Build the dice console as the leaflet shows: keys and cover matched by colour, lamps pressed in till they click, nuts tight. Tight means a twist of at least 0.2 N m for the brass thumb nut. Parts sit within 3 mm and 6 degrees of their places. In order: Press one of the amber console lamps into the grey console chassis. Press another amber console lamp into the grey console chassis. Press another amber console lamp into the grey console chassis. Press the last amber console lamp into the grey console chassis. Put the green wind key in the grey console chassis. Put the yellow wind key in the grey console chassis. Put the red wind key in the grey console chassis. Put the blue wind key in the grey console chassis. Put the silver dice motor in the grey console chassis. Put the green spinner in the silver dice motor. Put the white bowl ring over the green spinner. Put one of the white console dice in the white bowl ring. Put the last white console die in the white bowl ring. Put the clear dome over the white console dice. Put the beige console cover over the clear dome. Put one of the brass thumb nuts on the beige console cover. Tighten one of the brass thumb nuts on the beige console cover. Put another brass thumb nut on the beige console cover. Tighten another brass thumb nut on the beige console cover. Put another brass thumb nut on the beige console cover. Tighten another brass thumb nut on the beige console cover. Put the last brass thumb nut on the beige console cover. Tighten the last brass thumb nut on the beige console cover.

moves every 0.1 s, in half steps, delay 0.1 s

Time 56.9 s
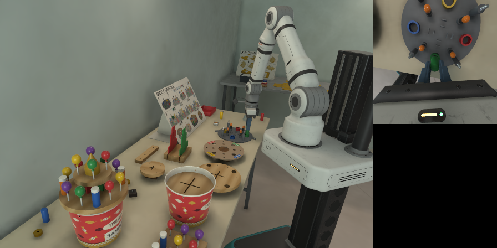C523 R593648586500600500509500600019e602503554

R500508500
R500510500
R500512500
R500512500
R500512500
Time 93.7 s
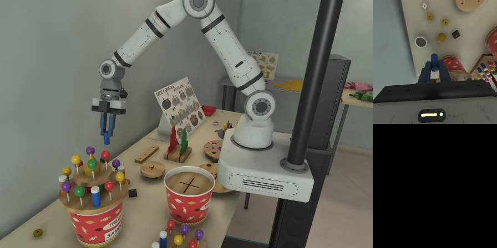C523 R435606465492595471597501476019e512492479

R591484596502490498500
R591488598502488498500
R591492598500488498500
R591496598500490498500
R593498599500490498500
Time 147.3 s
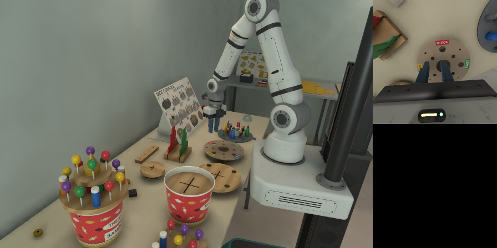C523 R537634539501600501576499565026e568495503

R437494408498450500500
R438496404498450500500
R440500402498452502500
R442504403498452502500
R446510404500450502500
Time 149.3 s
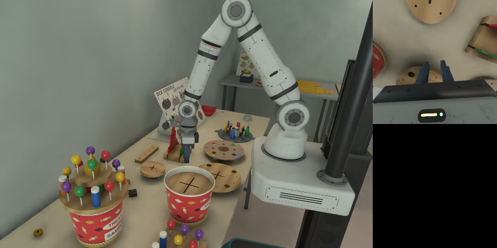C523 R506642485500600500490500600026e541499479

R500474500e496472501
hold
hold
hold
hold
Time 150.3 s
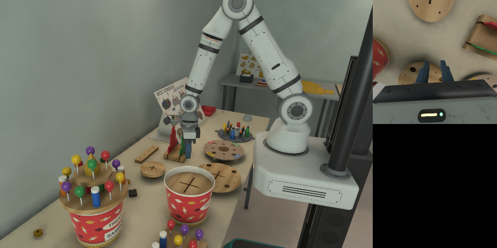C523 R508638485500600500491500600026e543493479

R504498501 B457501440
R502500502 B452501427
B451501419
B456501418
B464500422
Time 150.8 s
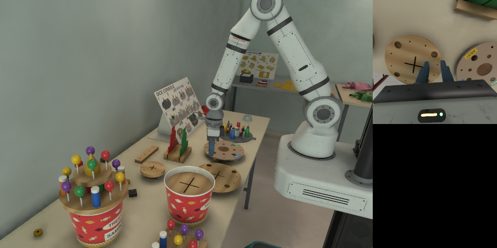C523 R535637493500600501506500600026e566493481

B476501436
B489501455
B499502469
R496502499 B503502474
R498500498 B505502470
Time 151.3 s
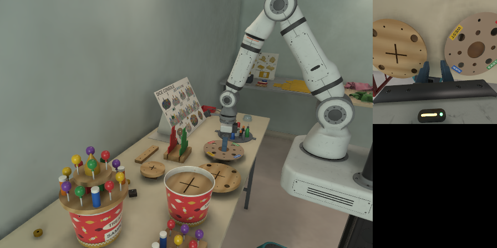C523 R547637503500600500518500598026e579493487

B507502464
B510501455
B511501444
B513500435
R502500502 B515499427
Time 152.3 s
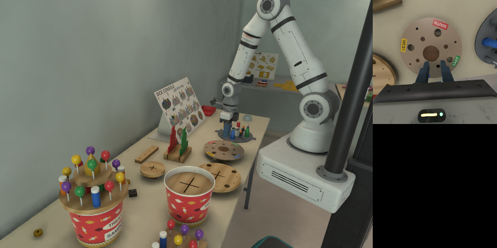C523 R556637540500600501549500587026e581493513

B523491394
B525488401
R502500502 B524486401
B523485400
B523481405
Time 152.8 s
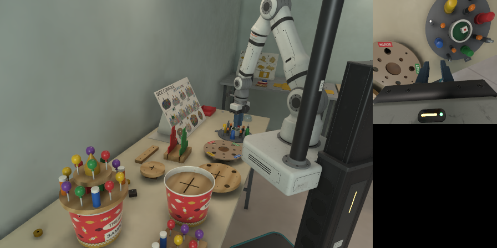C523 R577637571500600500575500566026e591493537

B522479409
B520478405
B521473412
B520471420
B515473421
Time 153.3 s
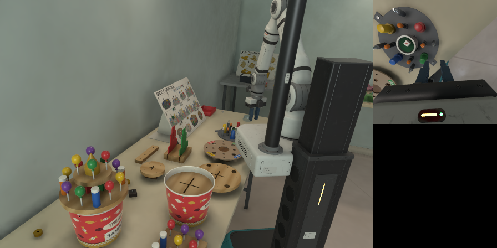C523 R604637595500600500592500540026e607493558

B516468431
B517463445
B515464444
B515462449
B516459460
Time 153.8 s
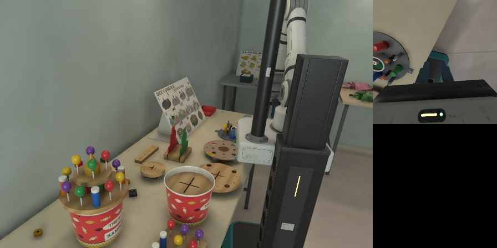C523 R629637604500600500599500515026e623493568

R503502503 B515459465
B513459471
B512457481
B510457490
hold
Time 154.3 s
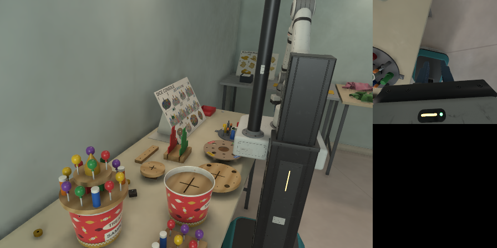C523 R643637608500600500600500503026e633493573

R496498499
hold
R500500500
hold
hold
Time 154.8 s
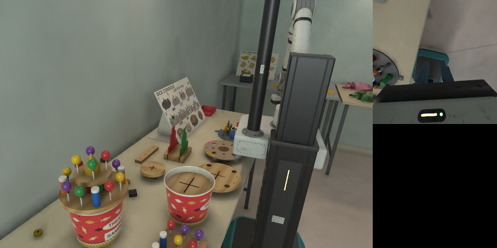C523 R643637609500600500600500503026e634493574

hold
hold
hold
R501498513500498500500 B500500500
R502498529500494500500
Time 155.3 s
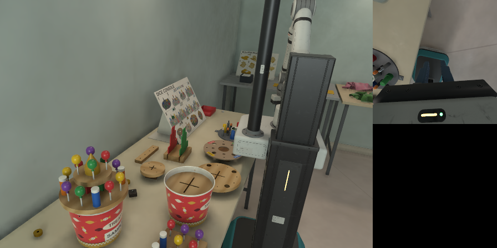C523 R642637609500600500600500503026e634493574

R506498557500492500500
R509498588500490500500
R514500612500490500500
R516500622500490500500
R519502627500490500500
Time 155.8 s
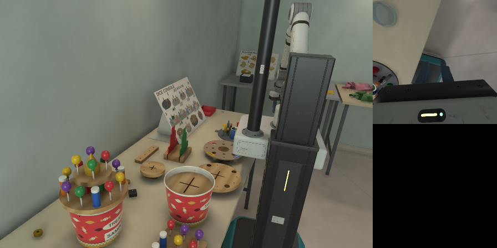C523 R645637629501600500599500511026e634498580

R520506630502492500500
R521508628502494500500
R521508626502494500500
R519512615502494500500
R519516599
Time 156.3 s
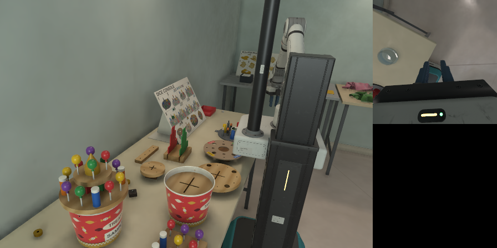C523 R651638663500600500598500517026e637514596

R514518567502498500500
R508518537
R503510515
R501502504500500498500
hold
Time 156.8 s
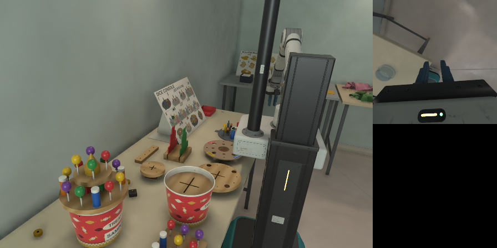C523 R653642676500600500598500519026e638526604

hold
R507500497 B500500504
B499500511
B498500524
R496498499 B498500540
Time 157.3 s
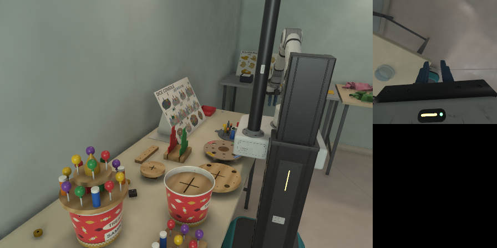C523 R652642676500600500598500520026e638526604

R496500501 B497501556
R496502501 B496502572
B496503586
R497498497 B496506593
B497508597
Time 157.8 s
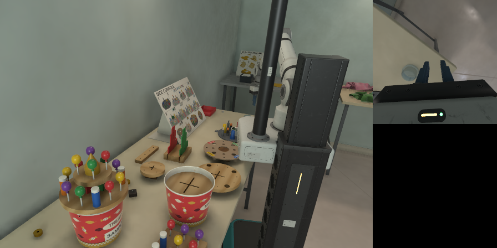C523 R623642676500600500593499537026e623527603

B497510598
B498513591
B498515576
B498516560
R502498500 B497518540
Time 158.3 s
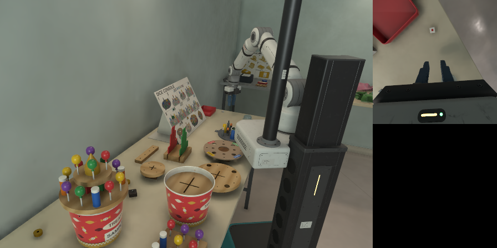C523 R580642671501600500581499559026e599526600

R503500503 B497520521
hold
hold
R502498498
hold
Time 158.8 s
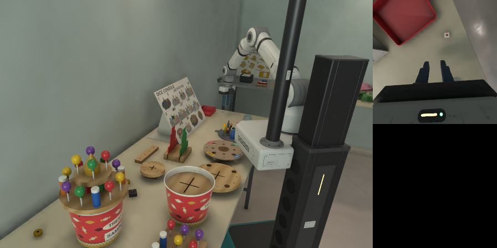C523 R573642669501600500578499563026e593527599

hold
hold
hold
hold
hold
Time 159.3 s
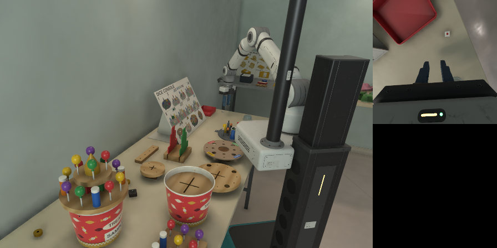C523 R573642669500600500578499563026e594526598

hold
R500504500 B500500500
R500518500e500518500
R498534498e500534500
R502544500e500542500
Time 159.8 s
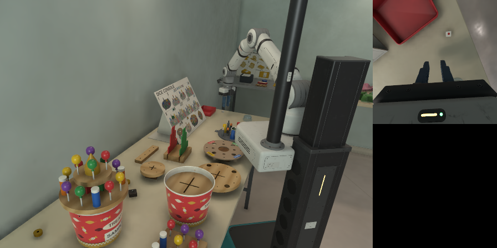C523 R573645668500600501578499563026e593528598

R502540500e500540500
R500528500e500532498
hold
R500500500
hold
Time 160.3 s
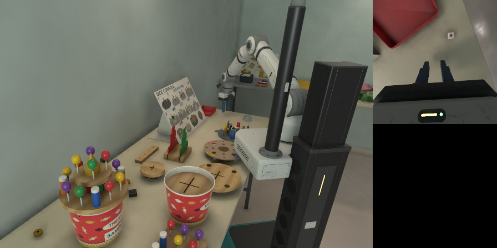C523 R573652669500600500578499563026e593537598

hold
hold
R499488504
R493476511
R482464533
R471460555
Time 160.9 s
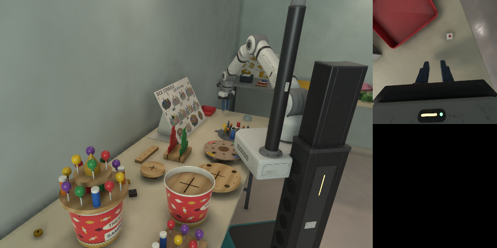C523 R573650669500600500578499563026e593536597

R465466566500502500500
R465480564
R473498545
R487512524
R494510509
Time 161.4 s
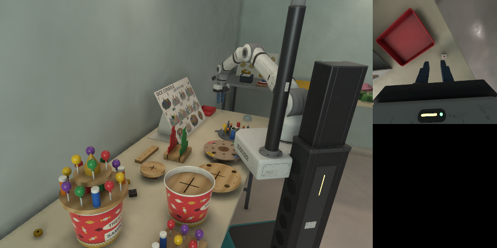C523 R565643684501600500578499562026e590548602

hold
hold
hold
R508506500
R516514502
R527528506500498500500
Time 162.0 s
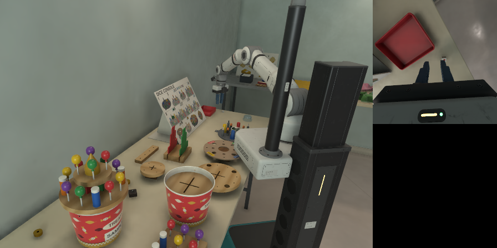C523 R565645685501600501578499562026e590550603

R535540508500496500500
R533550507
R524554503
R510542500
R504528499
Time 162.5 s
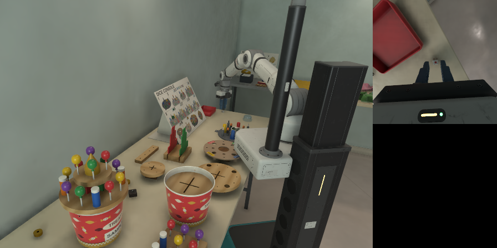C523 R572655687500600500577499564026e593556606

hold
R500504500
hold
R500500500500498500474
hold
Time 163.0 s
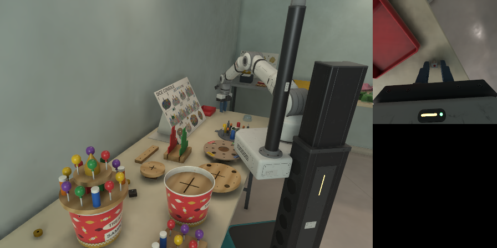C523 R572659687501600500577499564026e593558607

hold
hold
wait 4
R500486498
R501470496500502500500
R500448482500508500500
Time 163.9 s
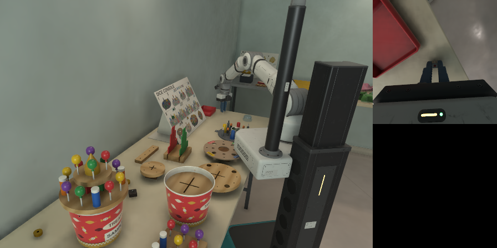C523 R573658687501600500577499564013e593557606

R502434462500514500500
R505430431500522500500
R506440407500528500500
R505452395500534500500
R507464389498536500500
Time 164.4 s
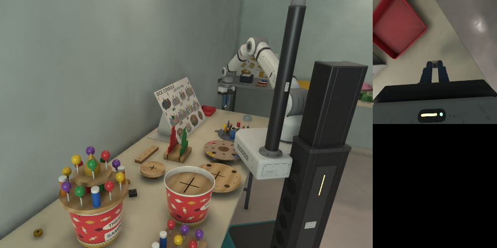C523 R573643674500600501586499552013e594535597

R507474385498536500500
R507480385498536500500
R507486385498538502500
R507490385498538502500
R507494385498538500500
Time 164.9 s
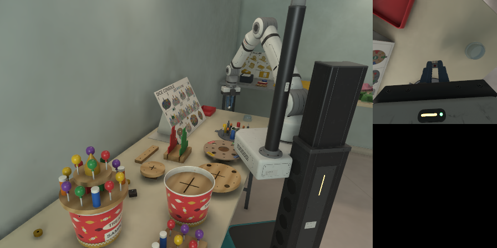C523 R575637644500600501598500521013e596513580

R507496385498538500500
R507500385500538500500
R509504385500538500500
R507510385498536500500
R507518389498536500500
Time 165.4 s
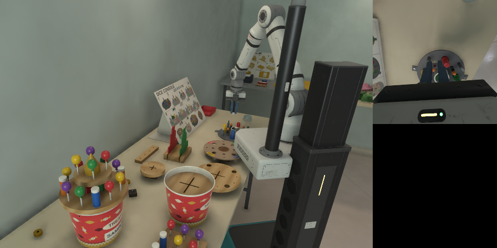C523 R577637614500600501599500486013e597501565

R507526405498530500500
R506532426500524500500
R504532456500516500500
R500526480
R501514494
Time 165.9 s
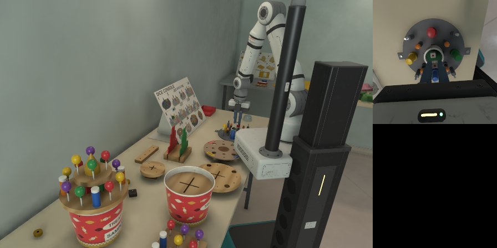C523 R578643592500600501592500462013e594499560

hold
hold
hold
R494504501
R490508500
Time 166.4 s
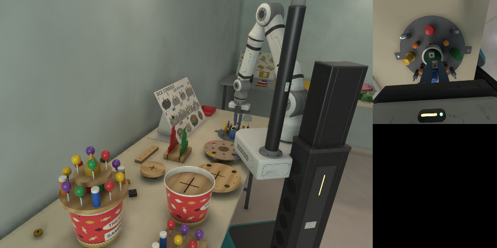C523 R578645591500600501592500461013e593500561

R492510500
R498512500
hold
hold
hold
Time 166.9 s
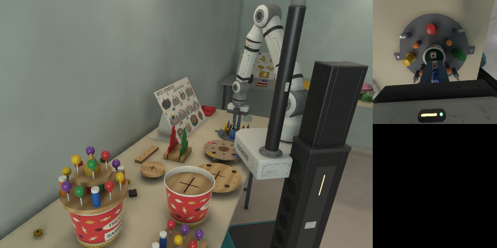C523 R577648591500600501592500461013e591502563

R498500500
R498502500
R498504500
R500506500
R500506502
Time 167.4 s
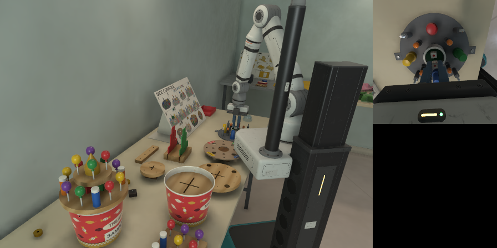C523 R577648591500600501592500461013e591502563

R500504500
R500504500
R500508498
R500510500
R500510500
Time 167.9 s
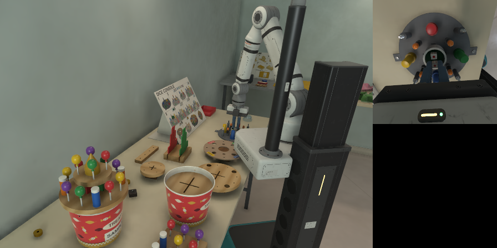C523 R577650591500600501592500461013e590503565

R500510500
R500510500
hold
hold
R500500500
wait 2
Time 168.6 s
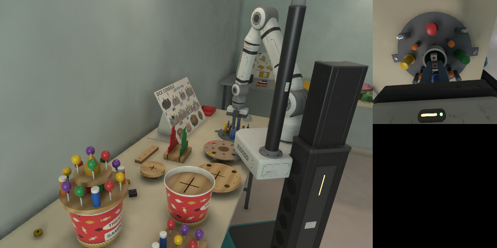C523 R577652591500600501592500461013e589504566

hold
R500500500500500500510
R500500500500500500508
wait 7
R500490500
R502478502
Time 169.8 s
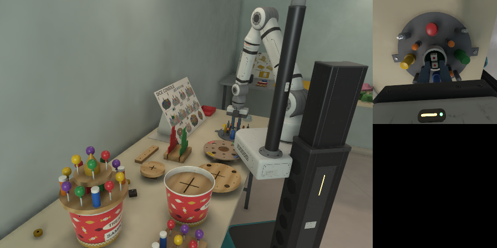C523 R577652591500600501592500461021e590504566

R510458521
R521444544500500500540
R537450574500500500540
R548466599500500500540
R553484612498500500537
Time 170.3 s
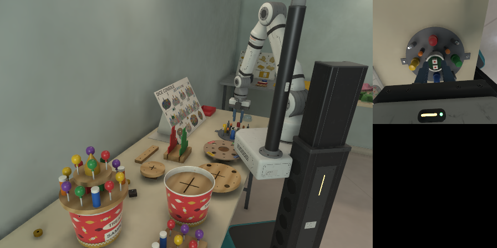C523 R581641599500600501592500461033e597499562

R556496615
R557506613
R557512613
R555516613
R553520612
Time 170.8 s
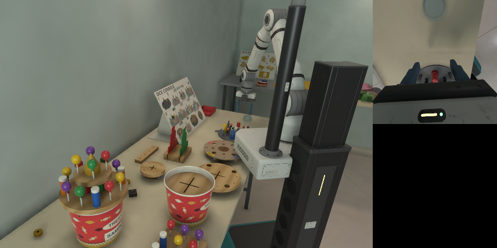C523 R596640629500600500592500461070e606507575

R548524599
R541526583
R527522555
R513520532
R504512511
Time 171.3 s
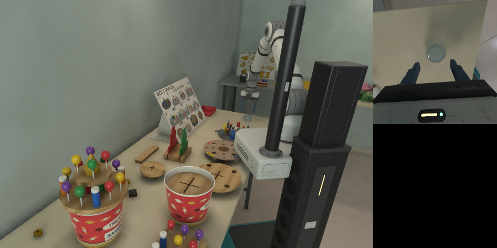C523 R608646653500600500592500461070e612519589

R502504502502500500500
hold
hold
R502508498
R505520497
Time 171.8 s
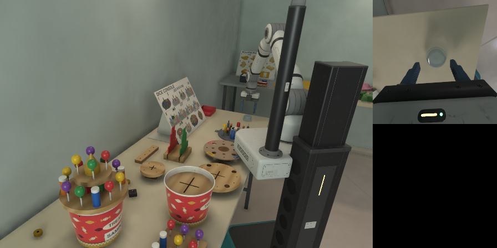C523 R608647654500600500592500461070e613521591

R505536497
R504546499
R502542498
R500528498
R500512500
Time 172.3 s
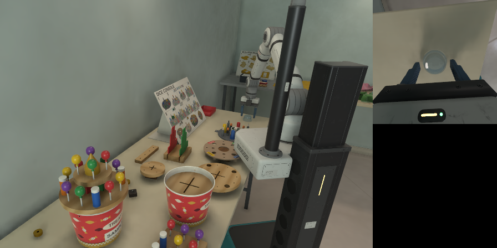C523 R609656654500600500592500461070e613526595

R500504500
hold
R500498498500500500497
R500498500
R500500500500500500496
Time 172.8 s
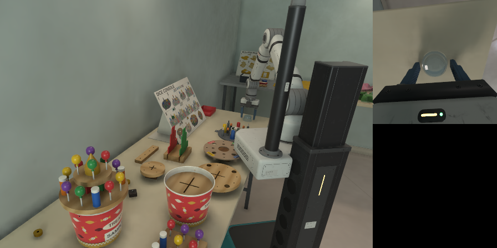C523 R609658654500600500592500461070e613527595

hold
R500500500500500500497
hold
R500498500500500500497
hold
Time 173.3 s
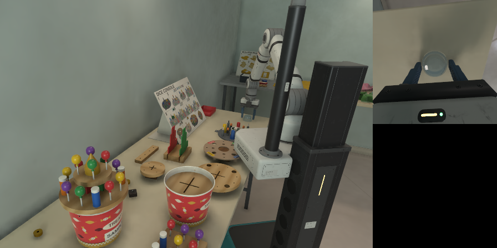C523 R609658654500600500592500461063e613527595

R500500500500500500497
hold
R500500500500500500497
hold
R500498498500500500497
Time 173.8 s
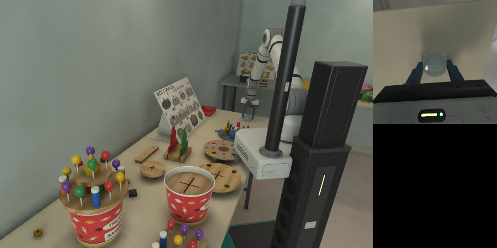C523 R609658654500600500592500461054e613527596

hold
hold
R500500500
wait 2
R500486500
R499468496
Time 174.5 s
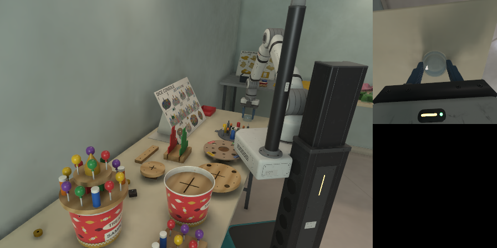C523 R609658654500600500592500461052e613527595

R490444481
R480426463498500500500
R465426435495500497500
R452436411493500496500
R444454393491500496500
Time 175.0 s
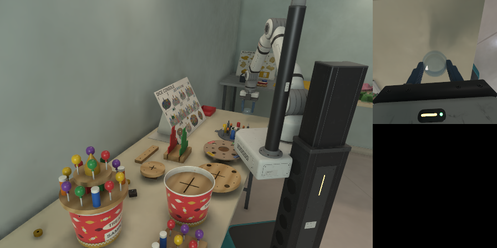C523 R604642644501600498592498461052e611515586

R441470386491500496500
R442484384491500496500
R440492384491500496500
R440504384491500496500
R441514386491500496500
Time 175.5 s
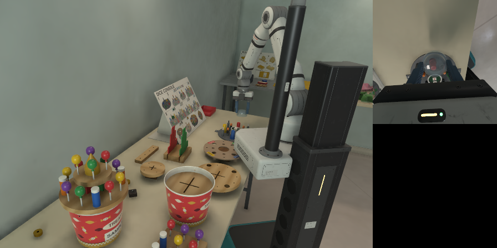C523 R588636614505599491592492462052e602503569

R450528403491500496500
R460538423492502498500
R476540454
R490532479498500500500
R497516493
